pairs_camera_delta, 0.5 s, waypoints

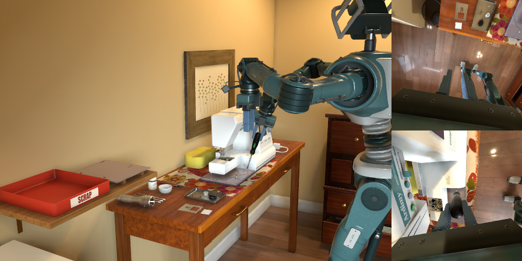R 292 31 1885, -23 90 38, 92 33 -21, 25. L 184 -10 1385, 1 98 21, 51 -19 84, 23. Base. Camera 1382, -2 -98 -21

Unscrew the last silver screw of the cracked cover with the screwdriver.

R: position x=-1 y=+2 z=+1 rotation rx=+14.3 ry=-55.8 rz=-23.3 grip=-25 | L: position x=+0 y=+0 z=+1 rotation rx=-0.1 ry=-0.2 rz=-0.2 | base forward=+0 left=+0 turn_left=+0.0
